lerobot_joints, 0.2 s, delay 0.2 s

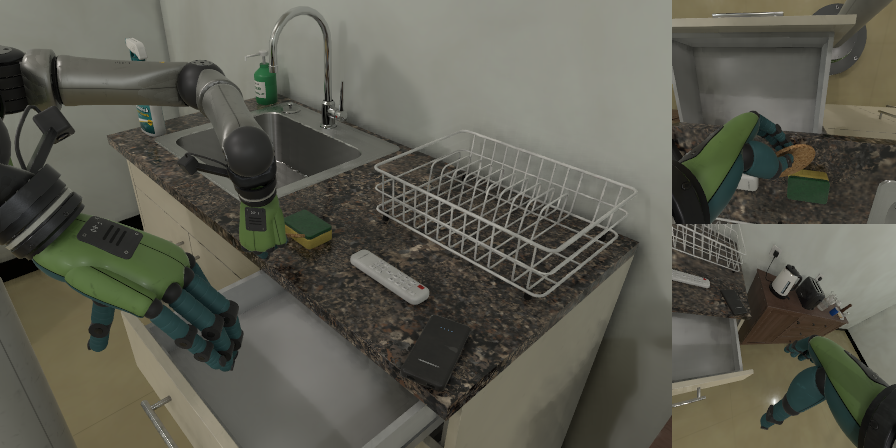R joints 97 68 -75 111 77 -79 38, 536 -310 409, 0 0 -100, 100 9 0, 96, tips 15 -12 123, 21 106 124, 4 106 125, -13 107 122, -28 104 102. L joints 83 22 -88 87 77 -102 -29, 528 132 229, 6 78 -62, 4 62 78, 2, tips 15 -39 124, 23 -56 125, 6 -56 125, -10 -41 57, -22 -41 52. Camera 715 -627 738, -7 84 -53, 100 8 0
{"right_j1.pos": 96.7, "right_j2.pos": 67.7, "right_j3.pos": -75.3, "right_j4.pos": 110.8, "right_j5.pos": 77.0, "right_j6.pos": -79.4, "right_j7.pos": 38.4, "right_grip.pos": 100, "right_thumb_x.pos": 14.9, "right_thumb_y.pos": -12.0, "right_thumb_z.pos": 123.1, "right_index_x.pos": 21.1, "right_index_y.pos": 105.6, "right_index_z.pos": 124.2, "right_middle_x.pos": 3.9, "right_middle_y.pos": 106.3, "right_middle_z.pos": 125.3, "right_ring_x.pos": -12.5, "right_ring_y.pos": 106.7, "right_ring_z.pos": 121.6, "right_little_x.pos": -28.1, "right_little_y.pos": 104.3, "right_little_z.pos": 102.2, "left_j1.pos": 83.5, "left_j2.pos": 21.5, "left_j3.pos": -87.6, "left_j4.pos": 87.0, "left_j5.pos": 76.6, "left_j6.pos": -102.4, "left_j7.pos": -29.4, "left_grip.pos": 2, "left_thumb_x.pos": 15.2, "left_thumb_y.pos": -39.1, "left_thumb_z.pos": 123.6, "left_index_x.pos": 23.1, "left_index_y.pos": -56.3, "left_index_z.pos": 125.3, "left_middle_x.pos": 5.8, "left_middle_y.pos": -55.6, "left_middle_z.pos": 124.9, "left_ring_x.pos": -10.0, "left_ring_y.pos": -41.5, "left_ring_z.pos": 56.9, "left_little_x.pos": -21.6, "left_little_y.pos": -41.0, "left_little_z.pos": 51.7}

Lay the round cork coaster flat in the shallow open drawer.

{"right_j1.pos": 96.7, "right_j2.pos": 67.7, "right_j3.pos": -75.3, "right_j4.pos": 110.8, "right_j5.pos": 77.0, "right_j6.pos": -79.4, "right_j7.pos": 38.4, "right_grip.pos": 100, "right_thumb_x.pos": 14.9, "right_thumb_y.pos": -12.0, "right_thumb_z.pos": 123.1, "right_index_x.pos": 21.1, "right_index_y.pos": 105.6, "right_index_z.pos": 124.3, "right_middle_x.pos": 3.9, "right_middle_y.pos": 106.3, "right_middle_z.pos": 125.3, "right_ring_x.pos": -12.6, "right_ring_y.pos": 106.7, "right_ring_z.pos": 121.6, "right_little_x.pos": -28.1, "right_little_y.pos": 104.3, "right_little_z.pos": 102.2, "left_j1.pos": 85.1, "left_j2.pos": 18.4, "left_j3.pos": -90.3, "left_j4.pos": 89.8, "left_j5.pos": 80.5, "left_j6.pos": -101.3, "left_j7.pos": -20.3, "left_grip.pos": 0, "left_thumb_x.pos": 15.7, "left_thumb_y.pos": -48.3, "left_thumb_z.pos": 120.6, "left_index_x.pos": 22.5, "left_index_y.pos": -52.6, "left_index_z.pos": 123.5, "left_middle_x.pos": 5.6, "left_middle_y.pos": -50.9, "left_middle_z.pos": 122.9, "left_ring_x.pos": -10.4, "left_ring_y.pos": -42.8, "left_ring_z.pos": 55.8, "left_little_x.pos": -21.3, "left_little_y.pos": -41.4, "left_little_z.pos": 50.8}
